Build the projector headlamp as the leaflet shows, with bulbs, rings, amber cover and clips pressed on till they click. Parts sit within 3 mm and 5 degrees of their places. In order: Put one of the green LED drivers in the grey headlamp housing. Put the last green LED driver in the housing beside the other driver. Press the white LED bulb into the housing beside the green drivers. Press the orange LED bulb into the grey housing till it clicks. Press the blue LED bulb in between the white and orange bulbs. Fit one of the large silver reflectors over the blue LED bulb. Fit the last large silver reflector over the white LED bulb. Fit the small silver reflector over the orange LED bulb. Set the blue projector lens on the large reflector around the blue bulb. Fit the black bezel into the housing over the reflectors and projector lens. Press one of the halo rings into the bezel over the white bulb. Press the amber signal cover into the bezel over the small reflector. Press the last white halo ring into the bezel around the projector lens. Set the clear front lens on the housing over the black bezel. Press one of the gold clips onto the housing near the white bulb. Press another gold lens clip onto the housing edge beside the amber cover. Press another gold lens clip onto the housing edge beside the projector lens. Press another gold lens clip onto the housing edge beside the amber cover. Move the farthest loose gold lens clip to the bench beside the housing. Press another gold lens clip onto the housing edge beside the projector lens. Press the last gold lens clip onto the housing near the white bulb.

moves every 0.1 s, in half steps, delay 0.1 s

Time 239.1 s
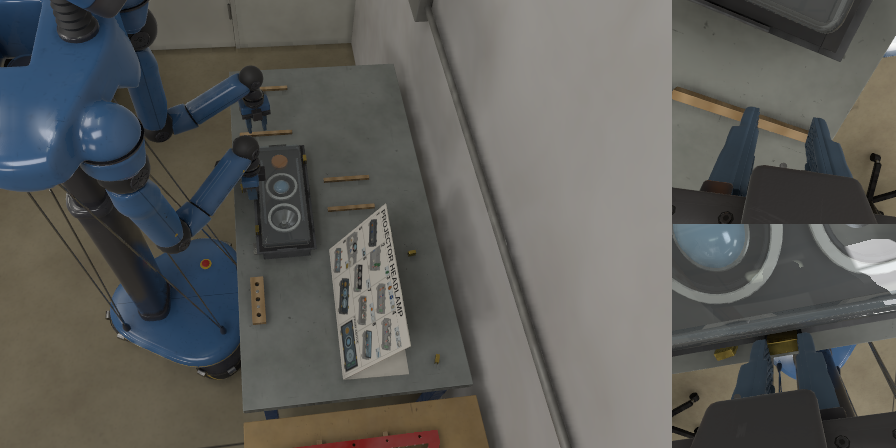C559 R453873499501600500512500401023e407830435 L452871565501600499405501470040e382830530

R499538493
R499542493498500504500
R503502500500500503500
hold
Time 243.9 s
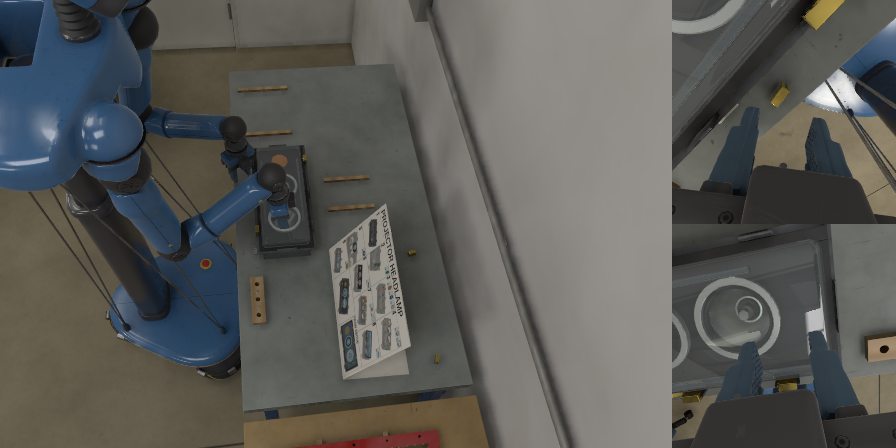C559 R479856466509599505512503401040e409830430 L442874517500600500429500430040e366828538

L499502501500464500500
L499506501500464500500
L499512501500464500500
L499518501500464500500
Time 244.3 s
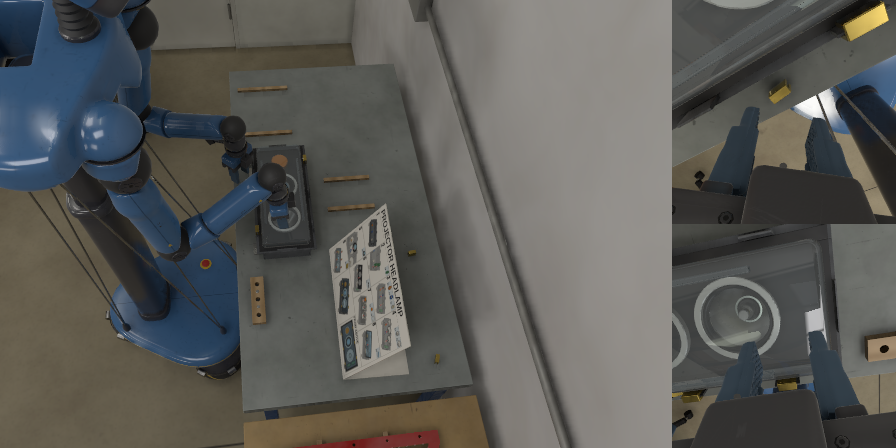C559 R479856466509599505512503401040e409830430 L441875518500600500451500413040e365827539

L499518501500464500500
L499518501500464500500
L499518501500464500500
L499518501500464500500
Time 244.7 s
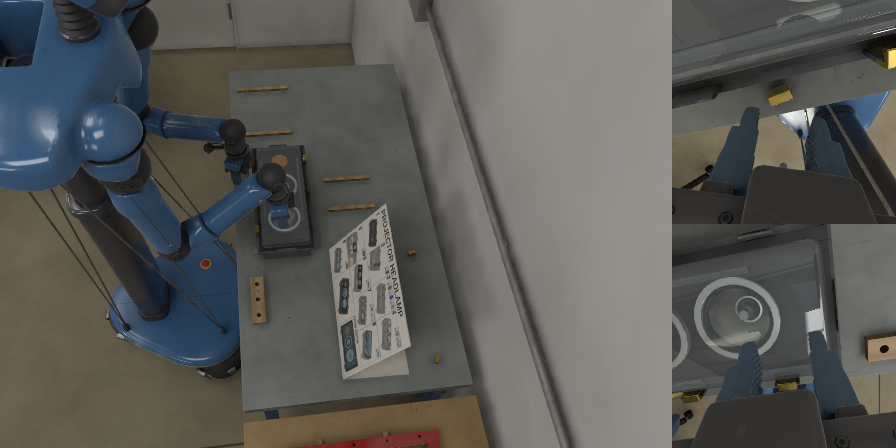C559 R479856466509599505512503401040e409830430 L441879518500600500477500403040e364827539

L499518501500464500500
L499518501500464500500
L499518501500464500500
L499520501500464500500
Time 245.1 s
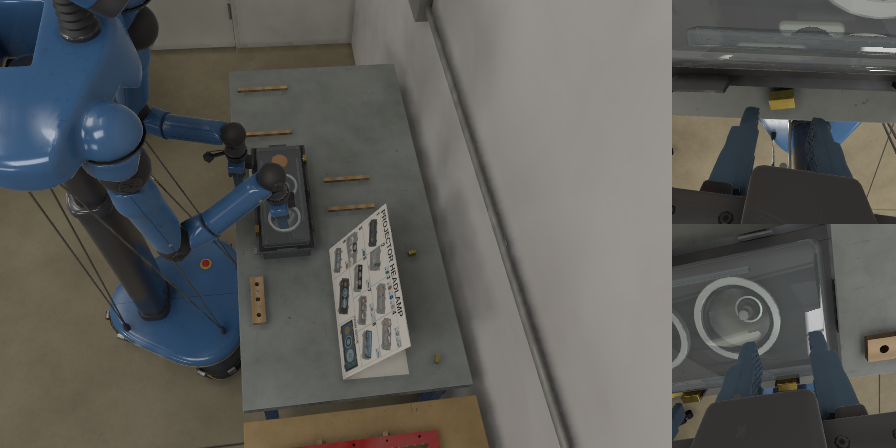C559 R479856466509599505512503401040e409830430 L441883518501600500505500400040e363827539

L499520501500468500500
L499524501500476500500
L499534501499486501500
L500530500500492500500
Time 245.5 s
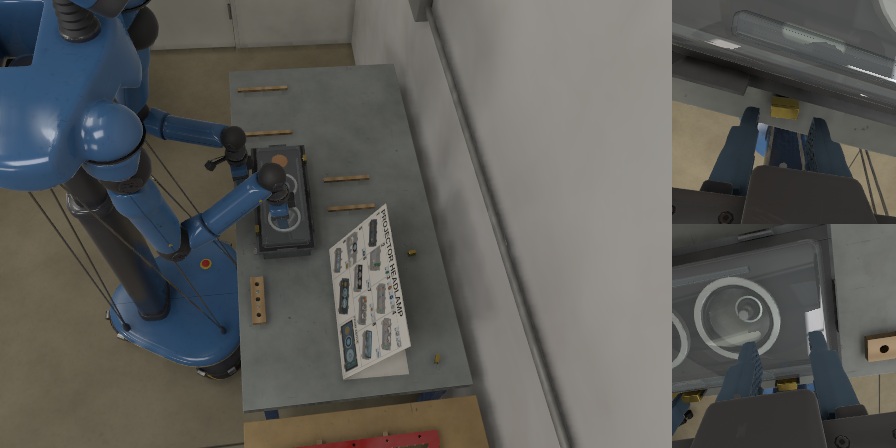C559 R479856466509599505512503401040e409830430 L441889519500600500526500403040e363827539

L500514500
L499502499500500500500
hold
L500498500500500500460
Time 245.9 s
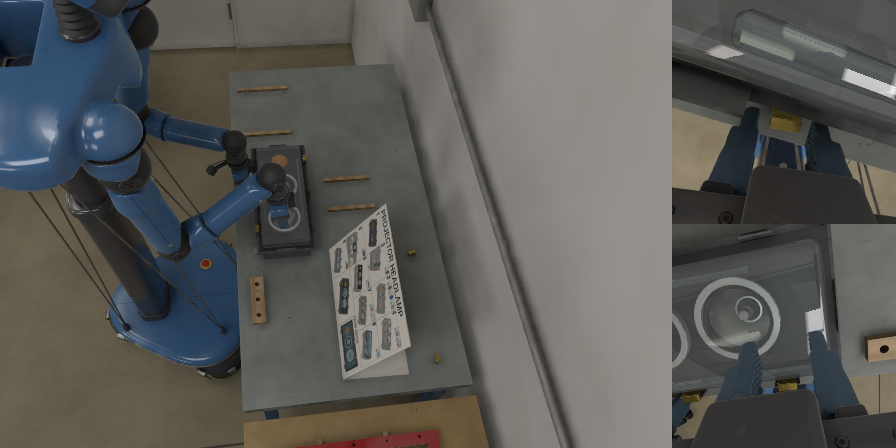C559 R479856466509599505512503401040e409830430 L440892518500600500528500404040e363827539

hold
hold
L500500500
hold
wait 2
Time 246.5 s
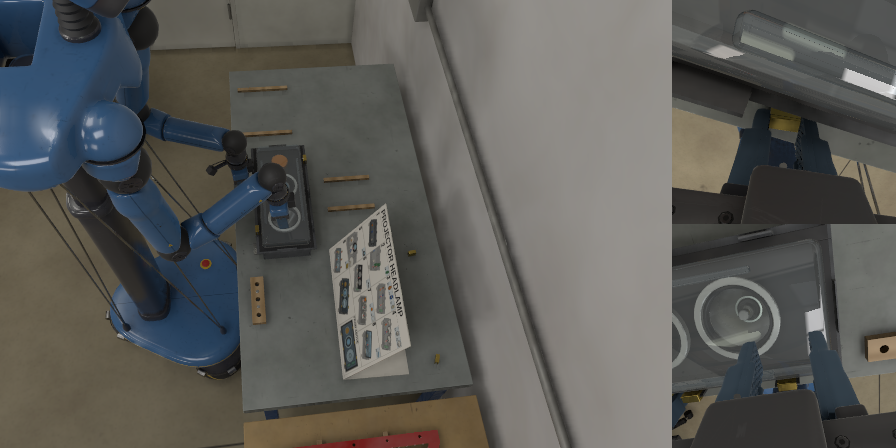C559 R479856466509599505512503401040e409830430 L441892519500600500528500404023e363827539

hold
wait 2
L501478501
L504452504500502500500
L509432513500506500500
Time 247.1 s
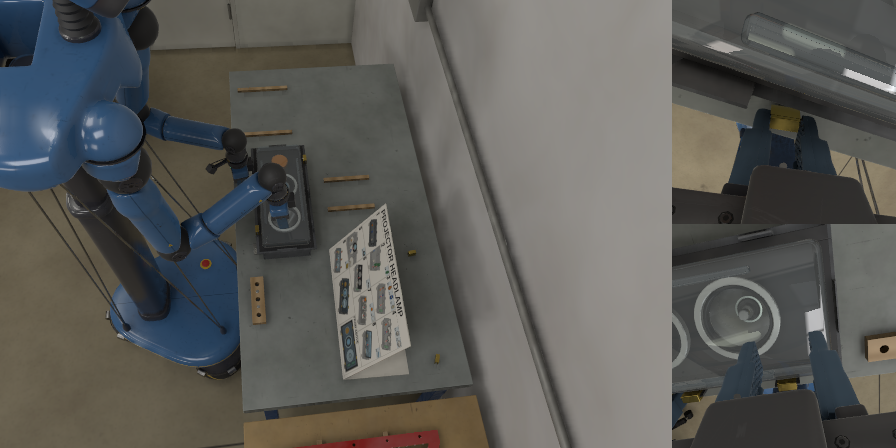C559 R479856466509599505512503401040e409830430 L441887519500600500527500404023e363827538

L517420525500510500500
L524416532500512500500
L527420535501512501500
L525440537501512501500
